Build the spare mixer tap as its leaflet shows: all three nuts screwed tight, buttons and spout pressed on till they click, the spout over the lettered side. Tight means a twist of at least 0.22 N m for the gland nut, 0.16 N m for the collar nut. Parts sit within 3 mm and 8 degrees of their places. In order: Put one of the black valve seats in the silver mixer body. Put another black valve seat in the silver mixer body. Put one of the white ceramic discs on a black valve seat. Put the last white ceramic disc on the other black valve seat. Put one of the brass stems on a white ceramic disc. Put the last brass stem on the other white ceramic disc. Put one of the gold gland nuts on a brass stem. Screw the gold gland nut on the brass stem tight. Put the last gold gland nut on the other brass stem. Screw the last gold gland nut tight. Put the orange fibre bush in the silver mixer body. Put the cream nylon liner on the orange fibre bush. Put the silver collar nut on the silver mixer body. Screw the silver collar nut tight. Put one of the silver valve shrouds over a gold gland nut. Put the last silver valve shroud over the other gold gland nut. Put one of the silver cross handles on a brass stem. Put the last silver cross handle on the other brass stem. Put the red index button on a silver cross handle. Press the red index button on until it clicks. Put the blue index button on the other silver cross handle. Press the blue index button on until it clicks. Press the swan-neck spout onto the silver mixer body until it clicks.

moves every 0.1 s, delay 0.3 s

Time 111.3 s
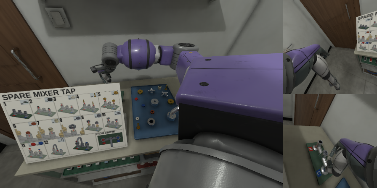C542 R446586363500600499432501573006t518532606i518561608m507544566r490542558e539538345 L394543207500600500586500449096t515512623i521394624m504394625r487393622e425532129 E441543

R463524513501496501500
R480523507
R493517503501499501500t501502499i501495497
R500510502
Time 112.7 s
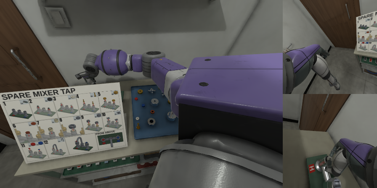C542 R419599371500600499424500566006t519531607i519561608m507544566r490542558e512545343 L394542207500600500586500449096t515512623i521394624m504394625r487393622e425532129 E440543

Rt500501500i500499500
Rt500499500i500501500
Ri500502500
Rt500497500i500503500
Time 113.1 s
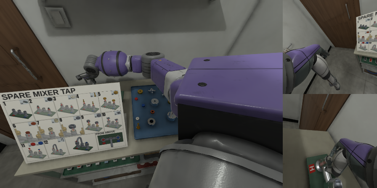C542 R419601372500600499424500566006t519531607i519561608m507544566r490542558e512546343 L394542207500600500586500449096t515512623i521394624m504394625r487393622e425532129 E441543

Rt500496501i500503501
Rt500496501i500504501
Rt500496501
Ri499504501
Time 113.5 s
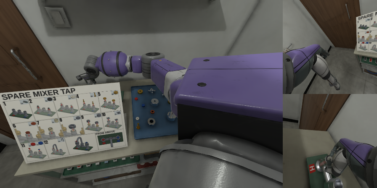C542 R419601372500600499424500566008t519530606i519562607m507544566r490542558e512546343 L394542207500600500586500449096t515512623i521394624m504394625r487393622e425532129 E440543

R500501501
R501499500i500501500
R501499500i500499500
R500499500
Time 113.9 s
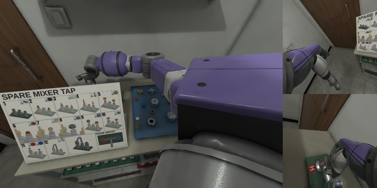C542 R419601372500600499424500566013t519527606i518566608m507544566r490542558e512546343 L394542207500600500586500449096t515512623i521394624m504394625r487393622e425532129 E440543

Rt500501500m500500503r500499503
R500499500t499502499m500500506r500499505
Rm499500506r500499505
Rm499500505r500499504
